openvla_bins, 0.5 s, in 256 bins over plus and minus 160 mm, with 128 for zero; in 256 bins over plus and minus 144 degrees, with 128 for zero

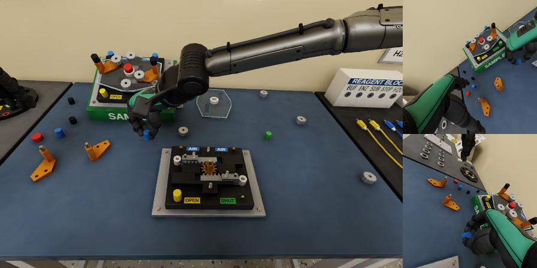R -130 -4 475, -12 70 70, -84 -45 31, 8, tips 16 35 124, 24 59 124, 6 57 125, -10 40 62, -21 40 56. L -318 -19 325, -6 73 69, 10 69 -72, 96, tips 15 12 123, 21 -106 124, 4 -106 125, -13 -107 122, -28 -104 102. Base. Head -16 32. Camera 380, 6 -73 -69

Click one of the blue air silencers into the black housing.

185 127 95 128 128 128 0 129 131 126 128 126 128 128 127 127 128 129 125 127 129 126 128 128 128 128 128 128 255 128 128 128 128 128 128 128 128 128 128 128 128 128 128 128 128 128 128 128 128
